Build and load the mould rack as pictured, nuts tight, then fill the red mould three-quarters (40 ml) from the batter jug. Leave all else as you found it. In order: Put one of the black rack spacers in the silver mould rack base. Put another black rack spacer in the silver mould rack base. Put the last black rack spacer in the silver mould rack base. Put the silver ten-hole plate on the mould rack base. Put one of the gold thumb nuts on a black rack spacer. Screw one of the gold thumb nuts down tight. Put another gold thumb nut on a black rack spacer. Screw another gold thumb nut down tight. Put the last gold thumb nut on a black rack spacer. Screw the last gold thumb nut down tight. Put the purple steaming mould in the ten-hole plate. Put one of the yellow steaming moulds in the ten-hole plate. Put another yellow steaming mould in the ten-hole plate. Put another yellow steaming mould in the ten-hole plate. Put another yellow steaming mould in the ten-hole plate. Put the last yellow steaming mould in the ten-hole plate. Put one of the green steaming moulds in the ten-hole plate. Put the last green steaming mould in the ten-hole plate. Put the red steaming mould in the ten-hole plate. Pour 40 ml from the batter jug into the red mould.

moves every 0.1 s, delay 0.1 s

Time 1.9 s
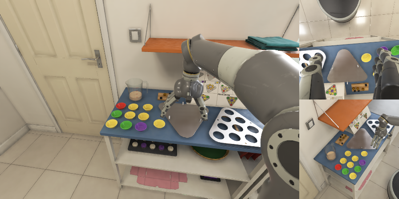C535 R540600367500600500403500526152t500408676i530590678m500590678r470590678e551530269 E516535

hold
Ri500503499r500503499
Ri500513494r500513494
Ri500520490r500520490
Ri500528483r500528483
Ri500522485r500522485
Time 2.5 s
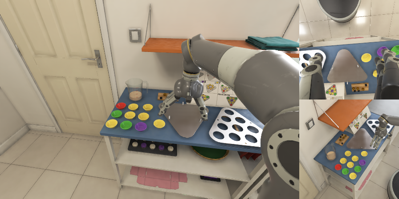C535 R540600367500600500403500526152t500408676i530605671m500590678r470605671e551530269 E516535

Ri500512491r500512491
Ri500506494r500506494
hold
Rt500501500m500499500
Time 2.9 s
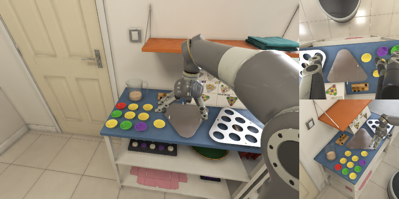C535 R540600368500600500403500526152t500407676i530622660m500590678r470622660e551530269 E516535

R500500495t500509500m500491500
R500500486t500512500m500488500
R501499477t500511500m500489500
R501499471t500509499m500490499
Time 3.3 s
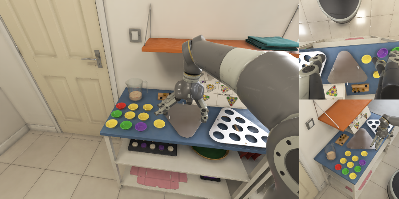C535 R540600362500600500403500526137t500418676i530619662m500578679r470619662e550529263 E516535

R501500473t500507499m500489499
R501500479t500507499m500489499
R500500488t500507500m500488500
R500500495t500507500m500487500
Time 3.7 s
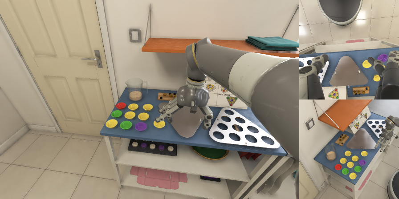C535 R541600353500600501403500526115t500427676i530619662m500565678r470619662e548528254 E516535

Rt500508500m500487500
Rt500509500m500488500
Rt500509500m500488497
Rt500509500m500488492 B500500503
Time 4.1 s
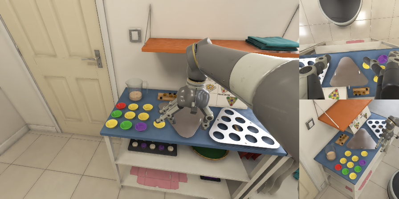C535 R541600352500600500403500526091t500435676i530619662m500550677r470619662e548528254 E516535

Rt500509500m500487487 B500500512
Rt500510500m500487486 B500500526
R499499500t500510500m500489490 B500500539
Rt500510498m500490495 B500500550
